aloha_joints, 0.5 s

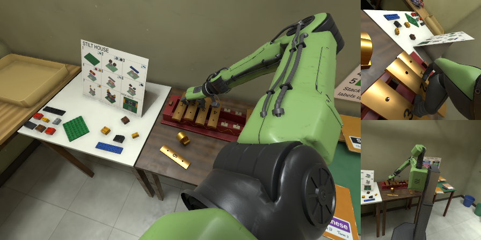R joints -50 102 95 2 72, 433 -487 98, 10 -20 -97, 89 46 0, 23, tips 18 21 108, 19 72 108, 6 45 63, -10 43 56. Torso joints 685. Base. Head -46 53. Camera 103 -55 692, 42 -43 -80, -72 -70 0
[-0.874, 1.775, 1.653, 0.037, 1.264, 0.24, 0.018, 0.021, 0.108, 0.019, 0.072, 0.108, 0.006, 0.045, 0.063, -0.010, 0.043, 0.056, 0.685, 0.000, 0.000, 0.000, -0.801, 0.920]

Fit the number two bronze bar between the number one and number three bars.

[-0.876, 1.786, 1.653, 0.037, 1.274, 0.08, 0.019, 0.043, 0.099, 0.021, 0.053, 0.099, 0.006, 0.045, 0.063, -0.010, 0.043, 0.056, 0.665, 0.000, 0.000, 0.000, -0.801, 0.921]
